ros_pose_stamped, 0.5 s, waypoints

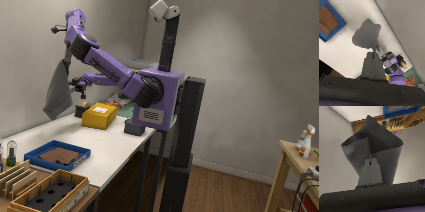R 570 -36 245, 12 95 -28, -99 12 -2, 2. L 549 10 427, 16 -8 -98, 63 -76 16, 2. Base. Camera -146 1205 554, 15 -96 -22, -97 -19 17
right_pose: {position: {x: 0.5701, y: -0.0363, z: 0.2447}, orientation: {x: -0.537, y: 0.595, z: 0.389, w: 0.454}}
right_gripper: {position: 0.0020}
left_pose: {position: {x: 0.5487, y: 0.0098, z: 0.4269}, orientation: {x: 0.937, y: 0.338, z: 0.062, w: 0.064}}
left_gripper: {position: 0.0023}
base: {forward: 0.0000, left: 0.0000, turn_left: 0.000}

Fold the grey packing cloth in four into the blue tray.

right_pose: {position: {x: 0.5715, y: -0.0391, z: 0.2532}, orientation: {x: -0.587, y: 0.591, z: 0.361, w: 0.421}}
right_gripper: {position: 0.0030}
left_pose: {position: {x: 0.5351, y: 0.0197, z: 0.4237}, orientation: {x: 0.850, y: 0.522, z: 0.042, w: 0.063}}
left_gripper: {position: 0.0027}
